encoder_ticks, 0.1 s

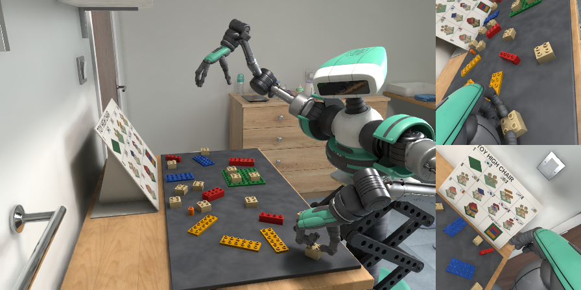R joints 143 54 -76 86 -92 103 -148, 539 -278 315, 0 -1 -100, 100 0 0, 96, tips 15 -12 123, 21 106 124, 4 106 125, -13 107 122, -28 104 102. L joints 97 78 -67 85 117 -81 -55, 541 397 27, 0 0 -100, -46 89 0, 11, tips 17 -28 106, 17 -66 107, 7 -43 74, -10 -40 66, -22 -40 59. Torso joints 120. Base. Camera 979 949 513, -33 -89 -32, -94 35 -1
3676,2657,1186,3030,1004,3221,365,96,15,-12,123,21,106,124,4,106,125,-13,107,122,-28,104,102,3147,2937,1285,3015,3383,1130,1417,11,17,-28,106,17,-66,107,7,-43,74,-10,-40,66,-22,-40,59,120,0,0,2048

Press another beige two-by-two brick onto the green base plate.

3676,2657,1185,3030,1004,3221,365,96,15,-12,123,21,106,124,4,106,125,-13,107,122,-28,104,102,3146,2937,1285,3015,3382,1130,1416,5,17,-33,106,17,-61,107,7,-43,74,-10,-40,66,-21,-40,59,119,0,0,2048
